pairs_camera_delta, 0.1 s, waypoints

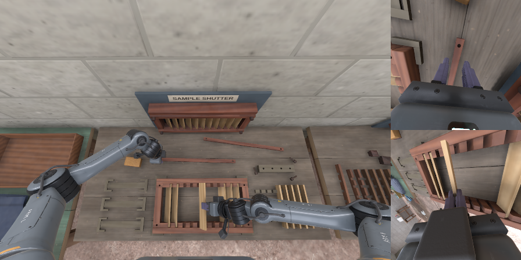R 46 355 742, -55 28 79, 84 17 52, 7. L -197 157 890, 0 36 93, 1 -93 36, 34. Base. Head 0 69. Camera 943, 0 -36 -93

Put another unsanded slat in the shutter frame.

R: position x=-65 y=+5 z=+17 rotation rx=+0.6 ry=-5.6 rz=+2.3 grip=-7 | L: position x=+0 y=+0 z=-1 rotation rx=-0.2 ry=+0.2 rz=-0.1 | base forward=+0 left=+0 turn_left=+0.0 | head pan=+0.4 tilt=+0.0
